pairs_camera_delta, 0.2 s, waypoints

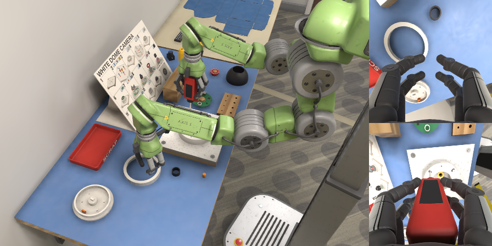R 24 -122 1272, -2 69 72, 92 29 -25, 32, tips 19 -23 145, 18 25 145, -18 26 146, -18 -25 146. L -117 139 1123, -2 69 73, 63 57 -53, 19, tips 18 18 146, 18 -18 146, -18 -18 146, -18 18 146. Base. Camera 1042, 2 -69 -72

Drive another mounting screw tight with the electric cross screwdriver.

R: position x=+0 y=+2 z=+3 rotation rx=+0.0 ry=+0.0 rz=+0.1 grip=-15 thumb thumb_x=-1 thumb_y=+29 thumb_z=-13 index index_x=+1 index_y=-42 index_z=-22 middle middle_x=+0 middle_y=-43 middle_z=-22 ring ring_x=+1 ring_y=+42 ring_z=-22 | L: position x=+0 y=+0 z=+0 grip=+1 thumb thumb_x=+0 thumb_y=+0 thumb_z=+0 index index_x=+0 index_y=-1 index_z=+0 middle middle_x=+0 middle_y=+0 middle_z=+0 ring ring_x=+0 ring_y=+1 ring_z=+0 | base forward=+0 left=+0 turn_left=+0.0
